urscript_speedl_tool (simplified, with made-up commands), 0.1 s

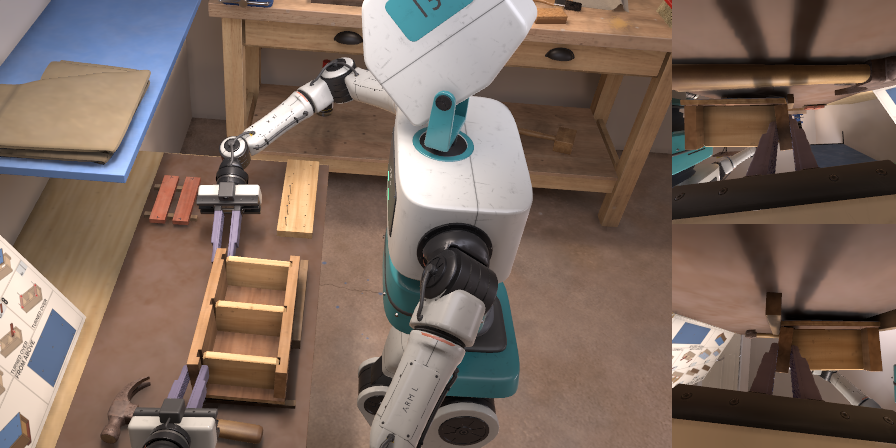R -164 1052 1065, -1 34 -94, 99 -10 -4, 20. L -178 1042 771, 7 29 95, -99 9 4, 20. Base. Camera 1974, 4 66 75, 100 -6 0

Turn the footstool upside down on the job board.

right: speedl(in_tool([0.020, 0.005, 0.007, 0.07, 0.00, -0.28]), a=5)
right: rq_move(255)
left: speedl(in_tool([0.022, -0.008, 0.006, -0.08, 0.00, 0.27]), a=5)
left: rq_move(255)
set_base([0.000, 0.000, 0.00])
